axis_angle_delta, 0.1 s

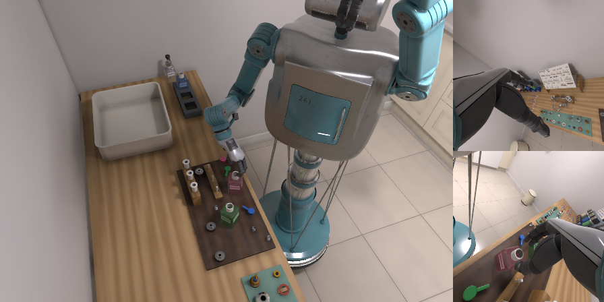R 295 -211 153, -1 -1 -100, 48 88 -1, 48, tips 15 15 124, 24 79 125, 7 78 125. L 416 60 867, 19 0 -98, -98 0 -19, 96, tips 15 12 123, 21 -106 124, 4 -106 125. Base. Camera 1007 134 1133, -59 -31 -75, -47 88 0

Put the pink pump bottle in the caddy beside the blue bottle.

right position: 0.4 0.4 -0.2; rotation: 0.63 -0.65 -0.42 0.4; thumb: 0.0 0.0 0.0; index: 0.0 0.0 0.0
left position: 0.0 0.0 0.0
